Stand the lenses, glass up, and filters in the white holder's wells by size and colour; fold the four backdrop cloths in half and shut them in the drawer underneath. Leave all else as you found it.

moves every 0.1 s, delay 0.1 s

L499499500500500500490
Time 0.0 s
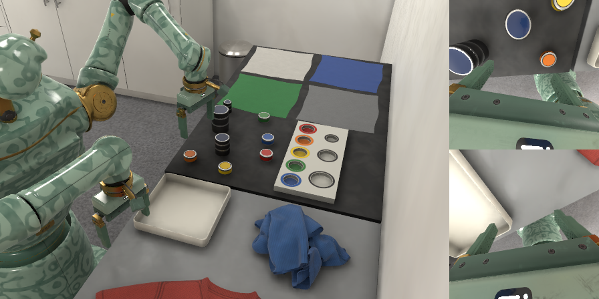C538 R447684416500600500442500419110e404629357 L483674504500600500441500419110e433596551

R500499500 L498501497e503503502
R499499500 L496504491500500500469e509508504
L493507484e515512505
L490510477500500500483e520512502
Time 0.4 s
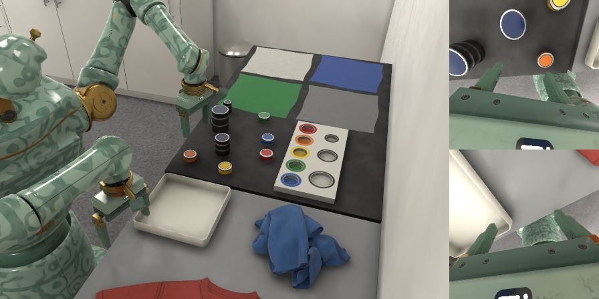C538 R447684416500600500441500419110e403629357 L481676500500600500441500419079e436599553

L490513475e522507495
L491517478
L494519485
L497520493
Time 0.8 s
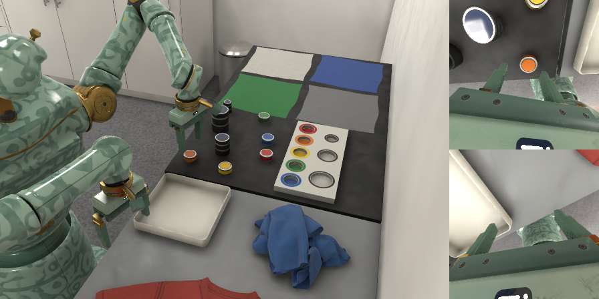C538 R447684415500600500441500419110e404629357 L478683491500600501441501419062e446601550

L498518498
L498514499
L499508500
hold
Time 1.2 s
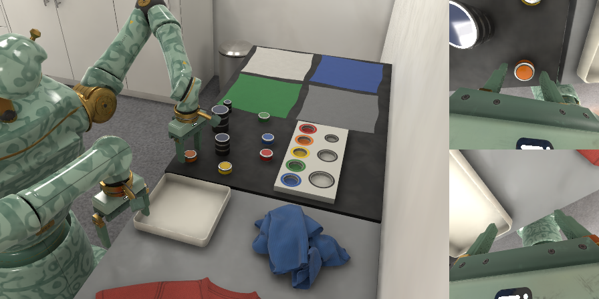C538 R447684416500600500441500419110e404629357 L478690490500600500441500419062e449603549

hold
hold
hold
L500499500500500500497
hold
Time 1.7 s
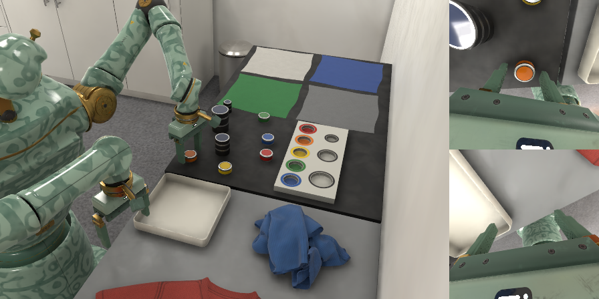C538 R447684416500600500441500419110e403629357 L478690491500600500441500419061e449603550

L499500500500500500497
hold
L500499500500500500497
L500499500
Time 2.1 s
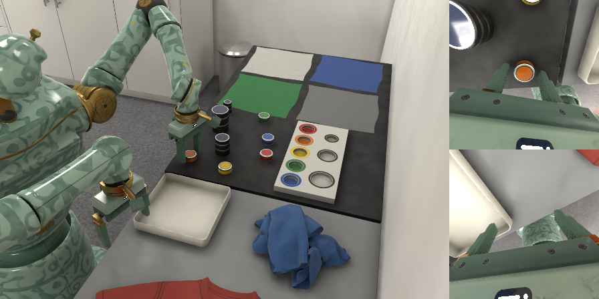C538 R447684416500600500441500419110e403629357 L478690490500600500441500419053e449603549

L499499501500500500497
hold
L500500500500500500497
L500500500
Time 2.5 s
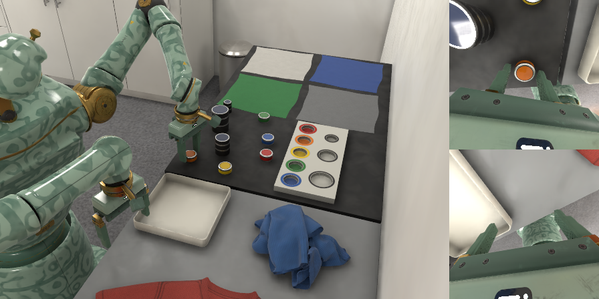C538 R447684416500600500441500419110e403629357 L478690491500600500441500419047e449603550

L499499500500500500497
L499499500
L500499500500500500497
hold
